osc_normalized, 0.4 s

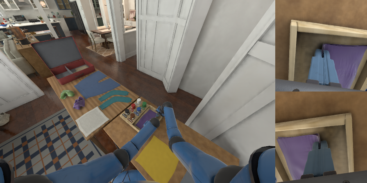R 616 -236 33, 20 22 -95, -64 -70 -30, 2. L 468 -101 31, 20 22 -96, 65 70 29, 2. Base. Camera 102 -20 877, 72 -2 -69, -4 -100 -1

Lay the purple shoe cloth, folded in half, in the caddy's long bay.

[0.000, 0.000, 0.000, 0.004, -0.006, 0.001, 1.00, 0.008, 0.004, -0.005, 0.000, 0.000, 0.000, 1.00, 0.000, 0.000, 0.000]
